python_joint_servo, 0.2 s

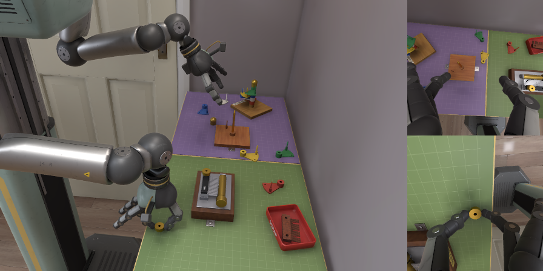R joints -18 4 -5 106 -47 -86 -127, 319 -166 18, 0 0 -100, -100 -1 0, 21, tips 0 -20 145, 23 102 129, 0 19 146, -23 102 129. L joints -22 3 -14 134 39 -74 63, 436 218 210, 57 0 -82, 1 -100 1, 93, tips 0 56 145, 23 -102 129, 0 -55 146, -23 -102 129. Torso joints 924. Base. Camera 465 -706 666, -7 83 -56, 99 10 3
right.servo_j([-0.310, 0.075, -0.093, 1.842, -0.820, -1.508, -2.221])
right.gripper.move(0.021)
right.move_thumb(0.000, -0.020, 0.145)
right.move_index(0.023, 0.102, 0.129)
right.move_middle(0.000, 0.019, 0.146)
right.move_ring(-0.023, 0.102, 0.129)
left.servo_j([-0.376, 0.045, -0.237, 2.330, 0.678, -1.299, 1.096])
left.gripper.move(0.093)
left.move_thumb(0.000, 0.056, 0.145)
left.move_index(0.023, -0.102, 0.129)
left.move_middle(0.000, -0.055, 0.146)
left.move_ring(-0.023, -0.102, 0.129)
torso.move(0.924)
base.move(0.000, 0.000, 0.000)

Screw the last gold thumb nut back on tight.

right.gripper.move(0.006)
right.move_thumb(0.000, -0.018, 0.144)
right.move_index(0.023, 0.103, 0.129)
right.move_middle(0.000, 0.016, 0.145)
right.move_ring(-0.023, 0.102, 0.130)
left.move_thumb(0.000, 0.057, 0.145)
left.move_index(0.023, -0.102, 0.130)
left.move_ring(-0.023, -0.102, 0.130)
